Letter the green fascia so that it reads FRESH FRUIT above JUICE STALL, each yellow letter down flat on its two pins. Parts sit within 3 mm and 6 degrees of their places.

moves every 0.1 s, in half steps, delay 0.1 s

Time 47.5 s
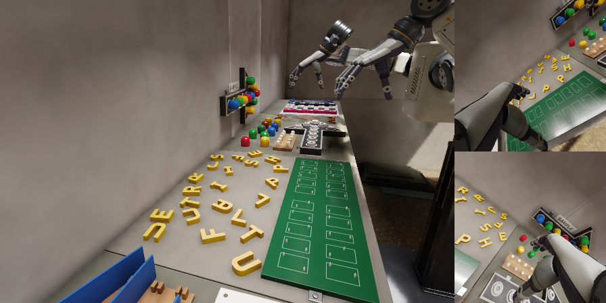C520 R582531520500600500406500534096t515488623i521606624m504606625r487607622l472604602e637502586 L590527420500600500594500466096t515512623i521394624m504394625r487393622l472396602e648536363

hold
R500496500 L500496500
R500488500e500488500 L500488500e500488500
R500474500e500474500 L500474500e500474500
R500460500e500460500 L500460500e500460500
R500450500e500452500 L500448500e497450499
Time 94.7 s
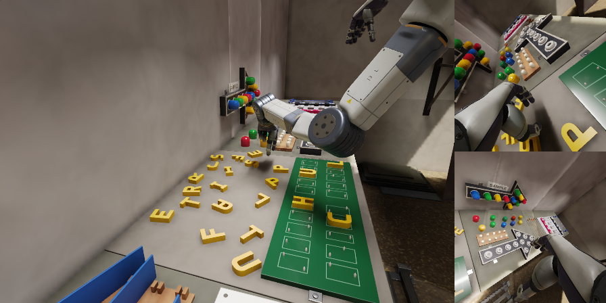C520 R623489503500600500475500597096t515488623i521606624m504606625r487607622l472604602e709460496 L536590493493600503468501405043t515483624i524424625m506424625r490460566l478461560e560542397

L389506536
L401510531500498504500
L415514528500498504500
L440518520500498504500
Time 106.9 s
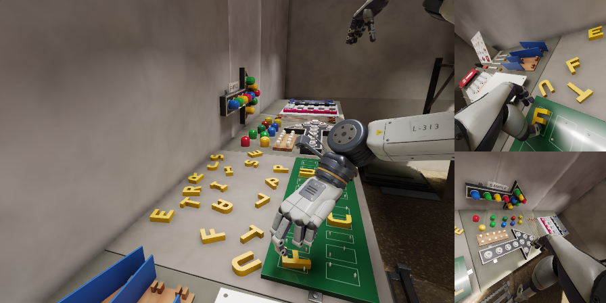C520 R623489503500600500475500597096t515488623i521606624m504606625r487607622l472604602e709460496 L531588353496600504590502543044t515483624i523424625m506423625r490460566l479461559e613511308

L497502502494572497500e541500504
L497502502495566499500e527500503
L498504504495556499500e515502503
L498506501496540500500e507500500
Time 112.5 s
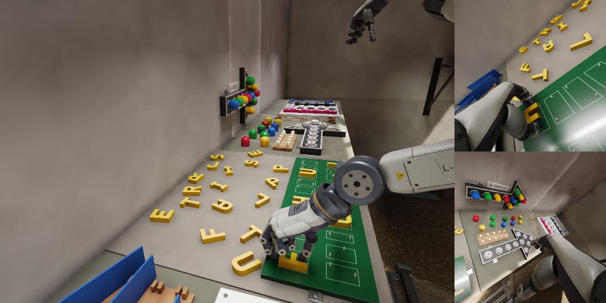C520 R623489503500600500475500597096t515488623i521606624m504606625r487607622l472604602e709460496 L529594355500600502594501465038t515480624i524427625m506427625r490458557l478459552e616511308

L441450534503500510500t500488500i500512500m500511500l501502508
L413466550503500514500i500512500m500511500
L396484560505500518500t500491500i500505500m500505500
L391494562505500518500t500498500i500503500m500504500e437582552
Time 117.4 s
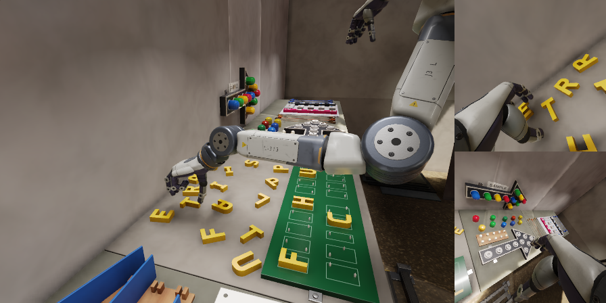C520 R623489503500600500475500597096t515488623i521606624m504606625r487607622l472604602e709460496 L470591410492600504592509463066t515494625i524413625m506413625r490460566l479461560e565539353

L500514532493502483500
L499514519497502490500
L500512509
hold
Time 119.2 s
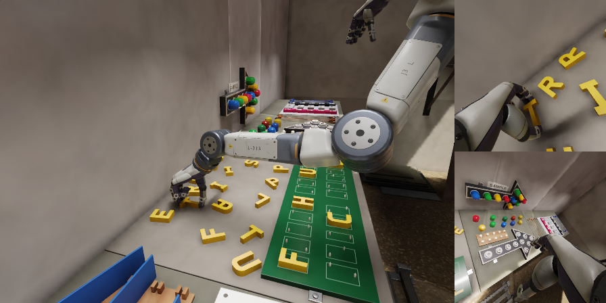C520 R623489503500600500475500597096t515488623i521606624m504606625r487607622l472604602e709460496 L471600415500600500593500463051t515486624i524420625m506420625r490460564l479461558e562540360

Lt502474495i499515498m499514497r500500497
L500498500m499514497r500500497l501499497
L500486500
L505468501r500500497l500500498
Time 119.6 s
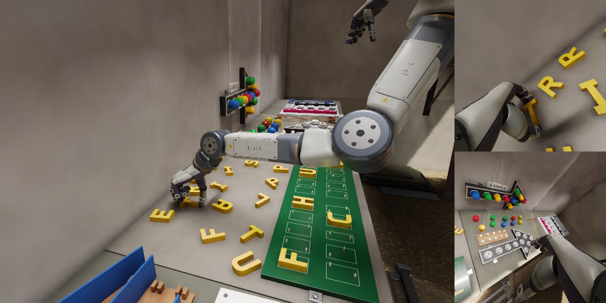C520 R623489503500600500475500597096t515488623i521606624m504606625r487607622l472604602e709460496 L471600414500600500593500463049t515486624i524421625m506421625r490460561l479460555e562540360

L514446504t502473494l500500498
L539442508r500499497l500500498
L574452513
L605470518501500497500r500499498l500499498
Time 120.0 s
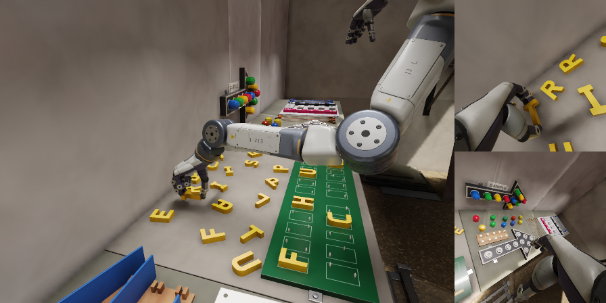C520 R623489503500600500475500597096t515488623i521606624m504606625r487607622l472604602e709460496 L476591416500600500593500463049t515486624i524421625m506421625r490459558l479460553e566540355

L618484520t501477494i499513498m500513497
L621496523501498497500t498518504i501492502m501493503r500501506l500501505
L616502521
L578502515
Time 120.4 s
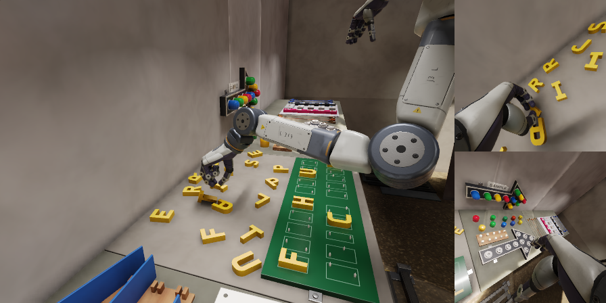C520 R623489503500600500475500597096t515488623i521606624m504606625r487607622l472604602e709460496 L501588420500600501593500464030t515474623i524429625m506429625r491460562l479461556e580546350

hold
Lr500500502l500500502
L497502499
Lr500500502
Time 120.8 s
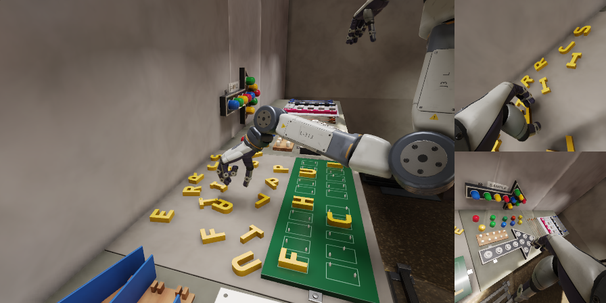C520 R623489503500600500475500597096t515488623i521606624m504606625r487607622l472604602e709460496 L505588420501600501593500464041t515482624i524425626m507426625r490460564l478461558e583547349

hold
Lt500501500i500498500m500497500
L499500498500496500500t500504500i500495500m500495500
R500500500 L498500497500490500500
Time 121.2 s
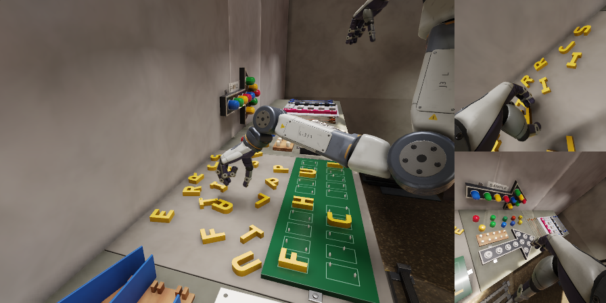C520 R623489503500600500475500597096t515488623i521606624m504606625r487607622l472604602e709460496 L505588420501600501593499464043t515482624i524424626m507424625r490460566l478461559e583547350

L494502494500478500500
L491502492500466500500
L487502489500452500500
L484502484498440501500
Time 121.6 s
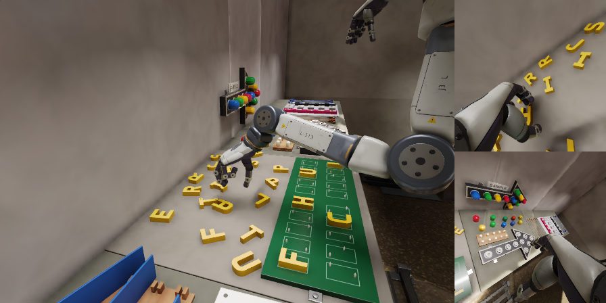C520 R623489503500600500475500597096t515488623i521606624m504606625r487607622l472604602e709460496 L504588419501600501598499479050t514486624i524421626m507421625r490460566l478461559e586550355

L483502482498434501500
L480502481498432501500
L478502482498432501500
L480504481498432501500e488510571
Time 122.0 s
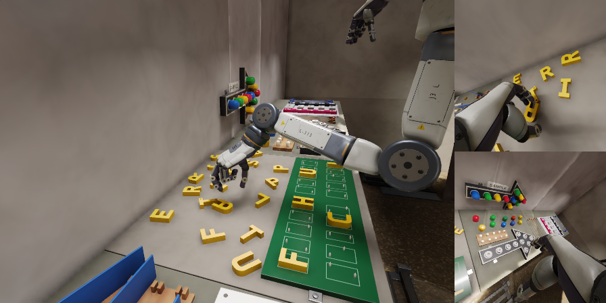C520 R623489503500600500475500597096t515488623i521606624m504606625r487607622l472604602e709460496 L500589415500600501596500528050t514486624i524421626m507421625r490460566l478461559e588555370

L480504481498432501500e481504568
L480506481500432500500
L481510483500438500500
L485514486499446498500
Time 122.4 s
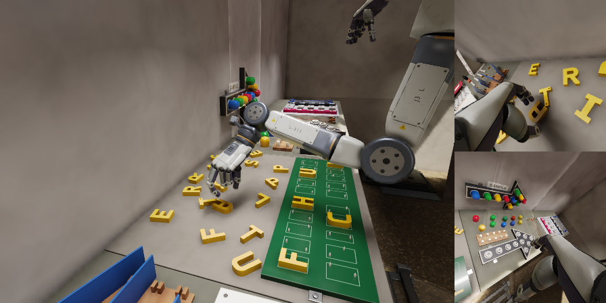C520 R623489503500600500475500597096t515488623i521606624m504606625r487607622l472604602e709460496 L496590412500600501578500562050t515486624i524421626m507421625r490460566l478461559e584555383

L490516490497462499500
L492516493498476501500
L495512496498488501500
L497506499500494500500
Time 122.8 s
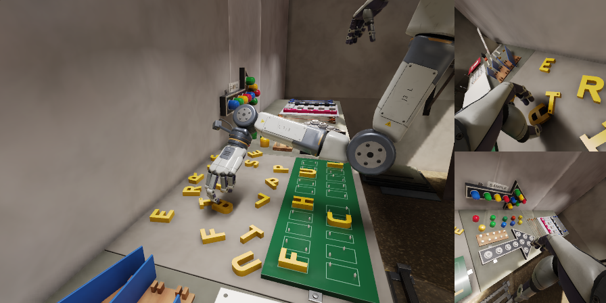C520 R623489503500600500475500597096t515488623i521606624m504606625r487607622l472604602e709460496 L494593410500600500561500579050t515486624i524421626m507421625r490460566l478461559e582554389

L500502500
hold
hold
L500514500
L498528501500502500500
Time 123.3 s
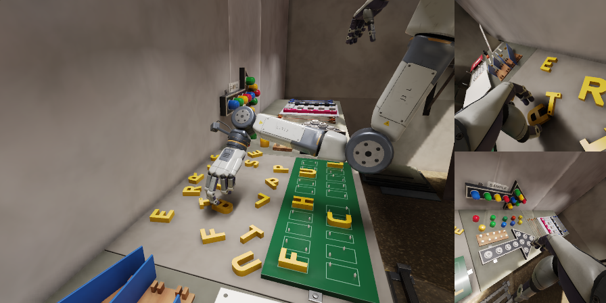C520 R623489503500600500475500597096t515488623i521606624m504606625r487607622l472604602e709460496 L494593410500600500560500580050t514486624i524421626m507421625r490460566l478461559e582554389

L500536500
L500532500t500493500i500506500m500506500
L500524500t501497500i500501500m500501500
L500514500t501492499i499504499m500504499r500500499
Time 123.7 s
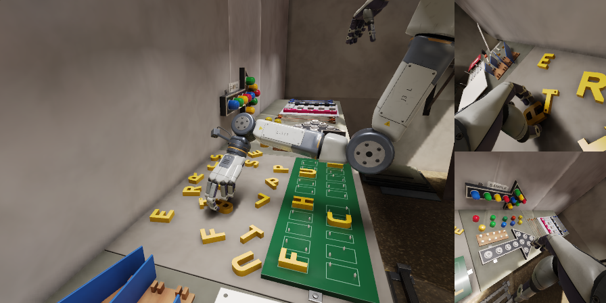C520 R623489503500600500475500597096t515488623i521606624m504606625r487607622l472604602e709460496 L494600410500600500560500580043t515482624i524424626m507424625r490460566l478461559e582554389

L498506501t500496500i500506500m500505500r499500500
Li500505500m500505500
Lt500502500i500504500m500504500r500500501
Lt501496500i500500499m500501500
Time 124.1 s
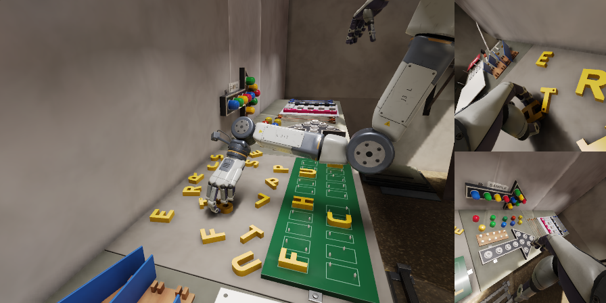C520 R623489503500600500475500597096t515488623i521606624m504606625r487607622l472604602e709460496 L494601410500600500560500580037t515480624i524427626m507427625r490460565l478461559e582554389

Lt501488498i499503499m500503499r500499498l501500498
L500496500t502481496i499505499m499505498r500500497
L502486499t501484496i499507499m499506498l501499497
L502482499t501484496i499509498m499509497r500500497
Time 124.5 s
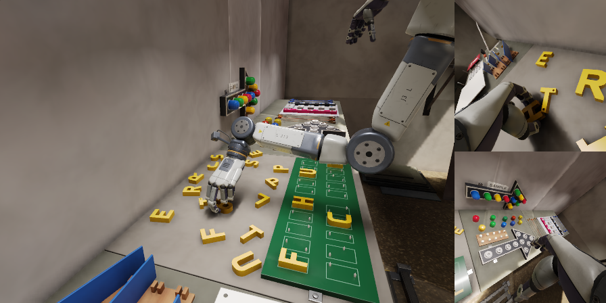C520 R623489503500600500475500597096t515488623i521606624m504606625r487607622l472604602e709460496 L494600410500600500560500580035t516477624i523427625m506427625r490460564l479461557e582554389

Lr500500497l501500498
L500496500l500500498
Li500509499r500500497l500500498
hold
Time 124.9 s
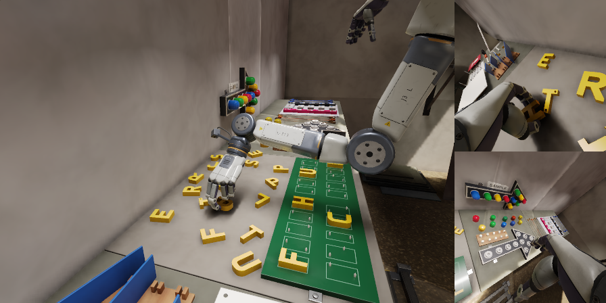C520 R623489503500600500475500597096t515488623i521606624m504606625r487607622l472604602e709460496 L494598410500600500560500580034t516477624i523427625m506427625r490460560l479460554e582554389

L500498500t500485497r500499497l500499498
L500488500
L503476501500502500500
L512462505500512500500t501484496m500508498r500499498l500499498
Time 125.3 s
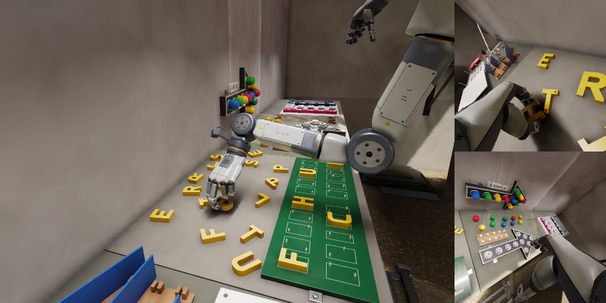C520 R623489503500600500475500597096t515488623i521606624m504606625r487607622l472604602e709460496 L494597410500600500560500580034t515477624i524428625m506428625r490459558l479459552e582554389

L528456512500524500500e519508469
L553464520500546500500
L576476528500564500500r499499499e551510411
L591490534500574500500e550502391
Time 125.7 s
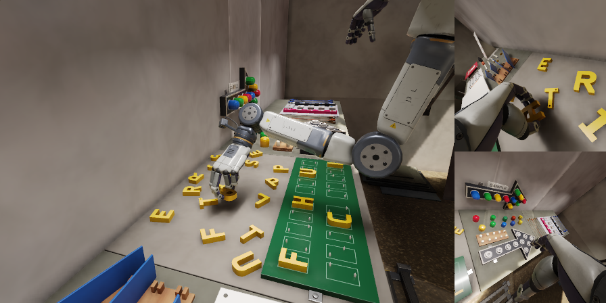C520 R623490503500600500475500597096t515488623i521606624m504606625r487607622l472604602e709460496 L501590413500600500576500565034t515477624i524428625m506428625r490458556l478458551e589556379

L592496535500576500500e540490385
L592502535501578497500e531482388
L592502535501578497500e526476396
L592502535501578497500e521470403
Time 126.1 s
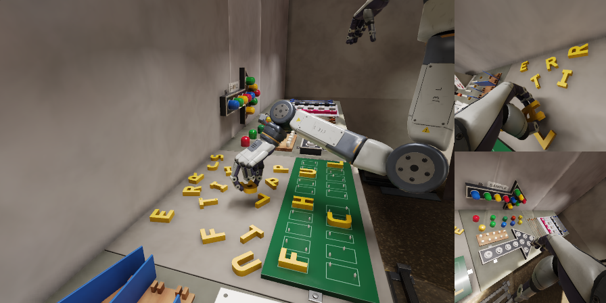C520 R623489503500600500475500597096t515488623i521606624m504606625r487607622l472604602e709460496 L520589420500600499599500514034t515477624i524428625m506428625r490458556l478458551e595554358

L592500535502576499500e515466413
L592500535502578499500e504460417
L590500536502578499500e489458424
L590500536502578499500e475454432
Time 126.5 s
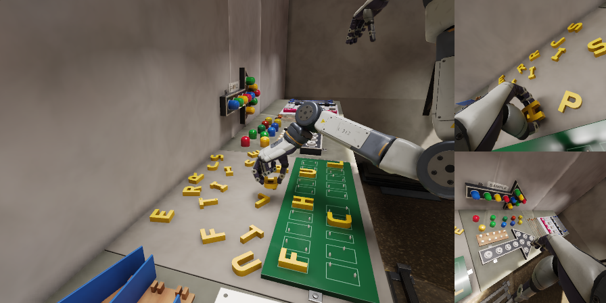C520 R623489503500600500475500597096t515488623i521606624m504606625r487607622l472604602e709460496 L538589426500600499593500465034t515477624i524428625m506428625r490458556l478458551e596547342

L590500536502578499500e461452439
L590500536500578500500e447450452
L590500536500578500500e434452464
L590500536502578499500e423452477
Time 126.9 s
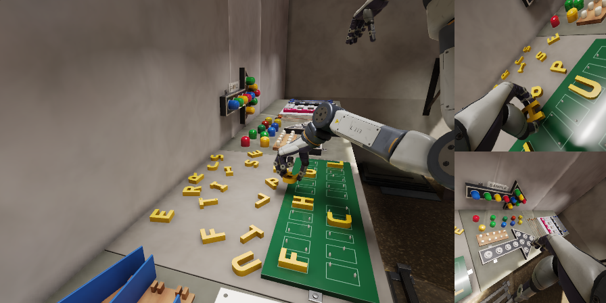C520 R623489503500600500475500597096t515488623i521606624m504606625r487607622l472604602e709460496 L556589433499600499564500423034t515477624i524428625m506428625r490458556l478458551e588538333

L589502535502576499500e413454492
L588500537502578499500e402456510
R500500500 L588500537502578499500
L589502539501578497500
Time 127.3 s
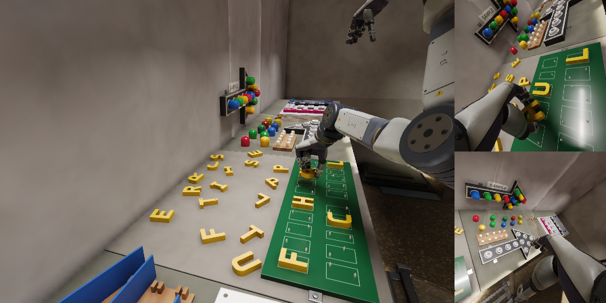C520 R623489503500600500475500597096t515488623i521606624m504606625r487607622l472604602e709460496 L573589440499600500518500402034t515477624i524428625m506428625r490458556l478458551e571530334

L587506536499576498500
L576510533500568500500t502484496i498508498r500499500
L563514526500556500500
L543520519502538499500
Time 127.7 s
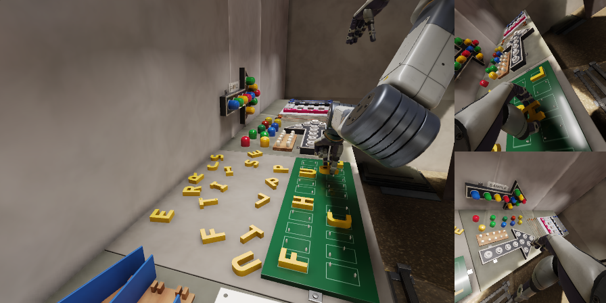C520 R623489503500600500475500597096t515488623i521606624m504606625r487607622l472604602e709460496 L587590445500600500477500403034t515477624i523428625m506428625r490457556l478458551e555527346

L523520512502524499500
L510514506500512500500
L502506503
hold
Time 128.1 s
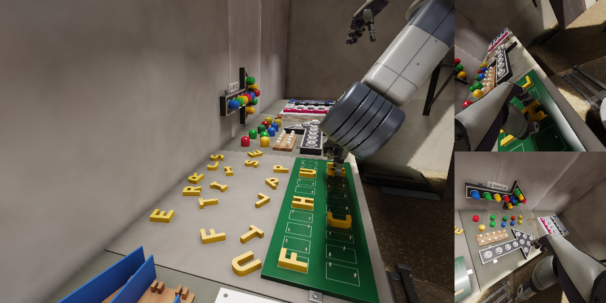C520 R623489503500600500475500597096t515488623i521606624m504606625r487607622l472604602e709460496 L592593447500600500463500407034t515477624i523428625m506428625r490457556l478458551e553527350

hold
hold
L501506502502498499500
L504512502
L504516502
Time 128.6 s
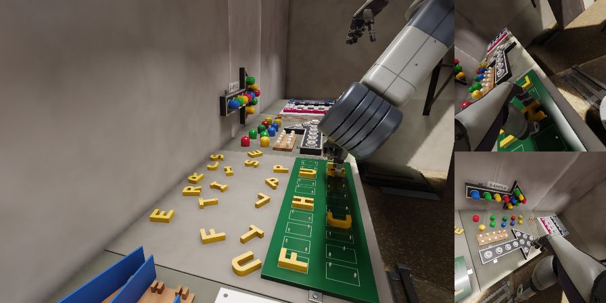C520 R623489503500600500475500597096t515488623i521606624m504606625r487607622l472604602e709460496 L592594447500600500463500407034t515477624i523428625m506428625r490457556l478458551e554528350

L501512502
L500510500
L500510500
L500512500
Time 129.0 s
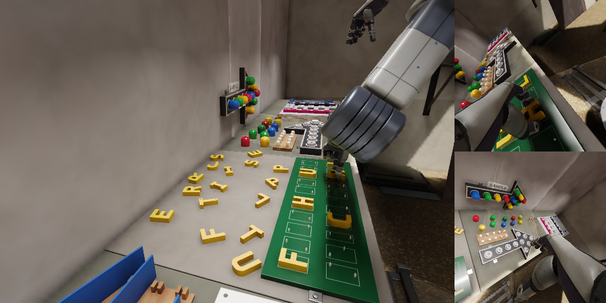C520 R623489503500600500475500597096t515488623i521606624m504606625r487607622l472604602e709460496 L593596447500600501463501407034t515477624i523428625m506428625r490457556l478458551e554529350

L500514500
L498516501
L498516501
hold
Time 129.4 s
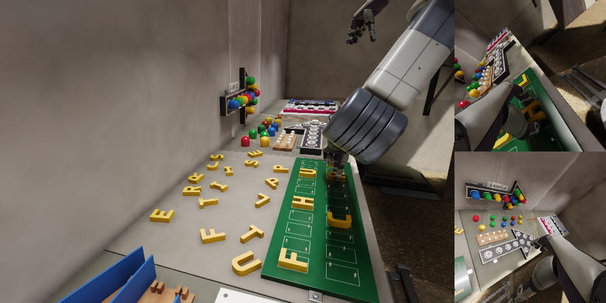C520 R623489502500600500475500597096t515488623i521606624m504606625r487607622l472604602e709460496 L593598447500600501463501407034t516478624i523429625m506429625r490457556l478458551e555529351

Lt500483496i500507499m500505499
hold
hold
L497510499t500491499i500503500m500503500
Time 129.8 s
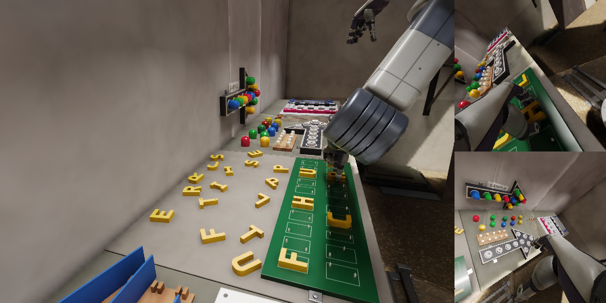C520 R623489502500600500475500597096t515488623i521606624m504606625r487607622l472604602e709460496 L593598447500600501463501407035t516479624i523429625m506429625r490457556l478458551e555529351

L497506499t500499500i499500500m500501500
L498504501t500502500i499498500m500498500
L498502501t500504500i500496500m500496500
hold
L499498498i500497500
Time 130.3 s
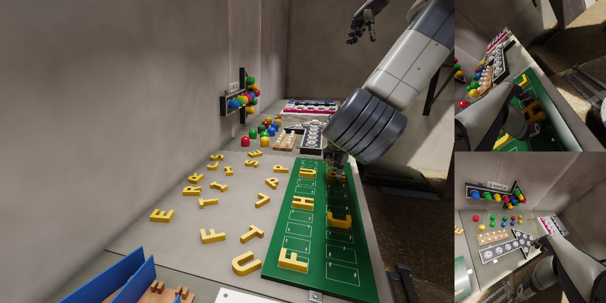C520 R623489503500600500475500597096t515488623i521606624m504606625r487607622l472604602e709460496 L593598448500600500463500407040t516481624i523426625m506426625r490457556l478458551e555529351

L499488498
L497476499500498500500t500506500i500495500m500495500r500501501l500501501
L488462507501492502500t499511500i500489500m500488500r500501502
L472454516501484502500i501490500r500502506l501502505
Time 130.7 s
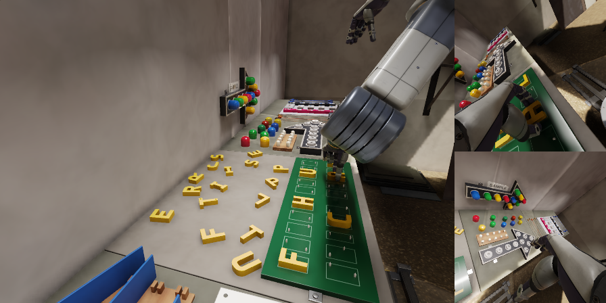C520 R623489503500600500475500597096t515488623i521606624m504606625r487607622l472604602e709460496 L592595447500600501464501407048t516485624i523422625m506422625r490458556l478459551e554528350

L443460533501468502500r500501504l501501504
L417474548500452504500r500501507l501502504
L403490556500442504500i500499500l500501504
L400498559500440504500r500501504l500500504
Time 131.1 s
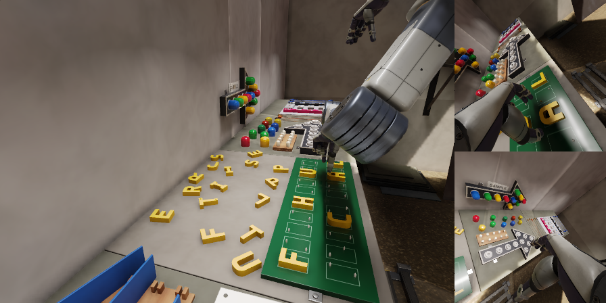C520 R623489503500600500475500597096t515488623i521606624m504606625r487607622l472604602e709460496 L581589454498600501487501401065t515493624i524413625m506413625r490459563l479461556e558532351

L400502559499442505500r500500502
L400504559499442505500
L398502559499440505500
L398502559499440505500
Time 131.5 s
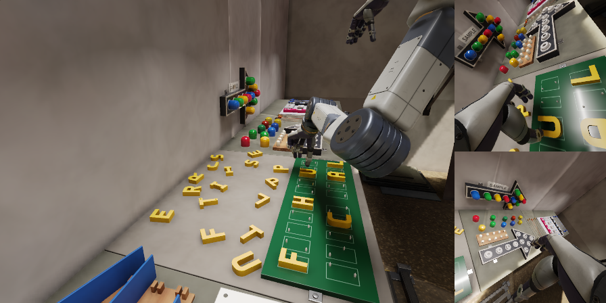C520 R623489503500600500475500597096t515488623i521606624m504606625r487607622l472604602e709460496 L559589467495600498531500405066t515494624i524413625m506413625r490460566l478461559e565542362

L398502559497440506500
L400504559497442506500
L399506560497440506500
L400508559496442505500
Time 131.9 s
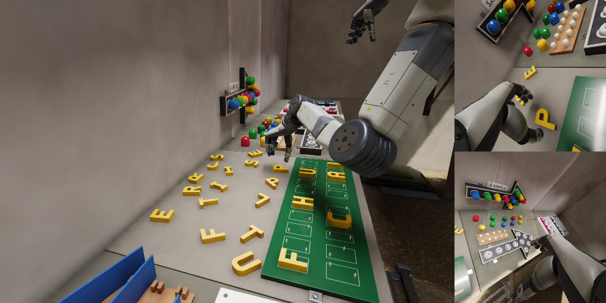C520 R623489503500600500475500597096t515488623i521606624m504606625r487607622l472604602e709460496 L539590478494600494565500424066t515494624i524413625m506413625r490460566l478460559e570549380

L411510553496448505500
L425512545498456504500
L447516532498470504500
L465516520499480503500
